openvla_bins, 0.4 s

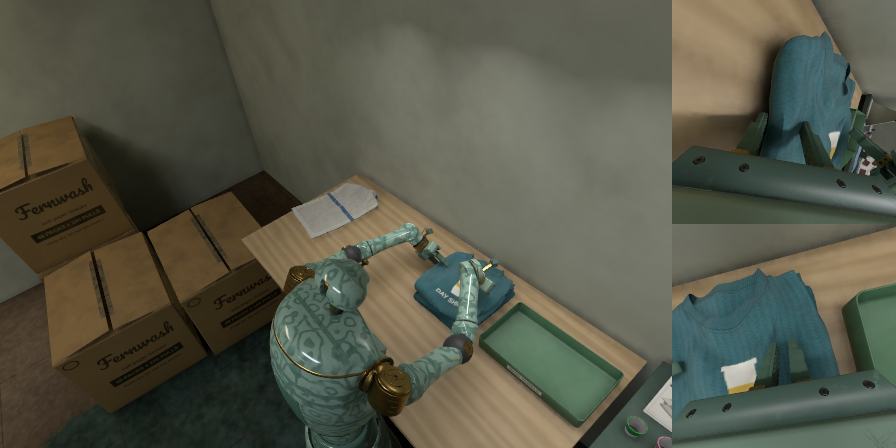R 583 248 1600, 51 39 76, 59 48 -65, 14. L 467 178 1777, 72 68 13, 33 -17 -93, 46. Base. Camera 1428, -14 -73 -67

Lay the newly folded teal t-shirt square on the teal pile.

128 128 128 128 128 128 33 128 126 126 129 129 126 100 128 128 128
